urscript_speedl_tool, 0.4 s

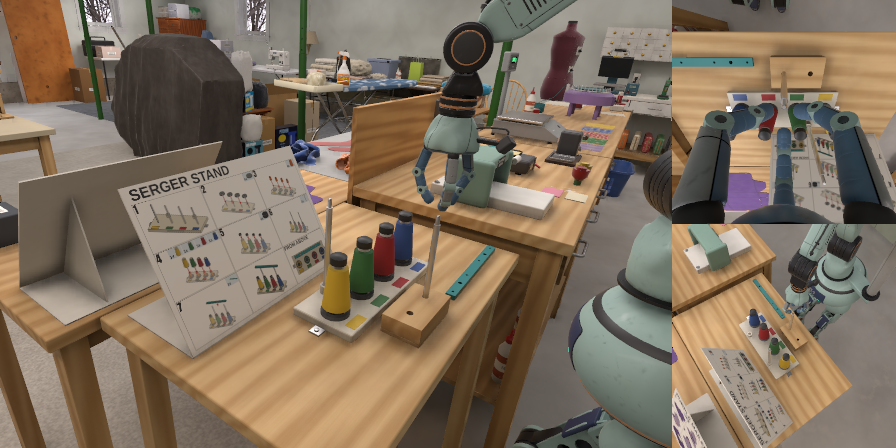R 203 256 709, -1 100 0, -91 -1 -42, 27, tips 0 -22 146, 18 10 146, -19 11 146. Camera 505, 2 41 91, 100 -5 0

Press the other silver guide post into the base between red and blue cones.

speedl(in_tool([0.000, 0.000, 0.012, 0.00, 0.00, 0.00]), a=5)
rq_move(206)
set_thumb([0.000, 0.000, 0.000])
set_index([0.000, 0.000, 0.000])
set_middle([0.000, 0.000, 0.000])
